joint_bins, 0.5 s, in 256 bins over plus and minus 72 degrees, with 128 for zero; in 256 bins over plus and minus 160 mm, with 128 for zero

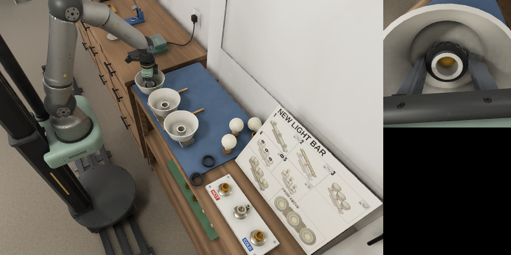R joints 0 17 10 124 -5 39 42, 439 68 58, 0 0 -100, 48 88 0, 53. Torso joints 473. Base. Camera 147 -887 953, 30 55 -78, 88 -47 1

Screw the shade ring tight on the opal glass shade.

112 128 109 128 136 127 226 101 128 128 128 128
